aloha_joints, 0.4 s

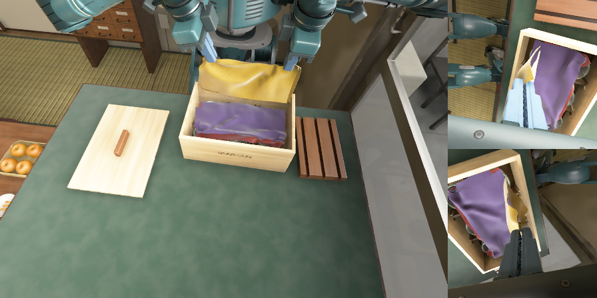R joints 95 26 -65 102 -64 99 -2, 363 -24 983, -19 31 -93, -98 3 21, 2. L joints 114 42 -88 105 -55 105 -22, 363 156 981, -21 -4 -98, 98 -3 -21, 2. Torso joints 235. Base. Camera 828 56 1342, -52 -5 -85, -12 99 2
[1.993, 0.737, -1.532, 1.836, -0.957, 1.836, -0.390, 0.02, 1.663, 0.458, -1.139, 1.781, -1.123, 1.727, -0.041, 0.02, 0.235, 0.000, 0.000, 0.000]

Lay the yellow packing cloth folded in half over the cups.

[1.958, 0.750, -1.544, 1.868, -0.961, 1.814, -0.382, 0.00, 1.619, 0.474, -1.151, 1.817, -1.131, 1.701, -0.040, 0.00, 0.235, 0.000, 0.000, 0.000]
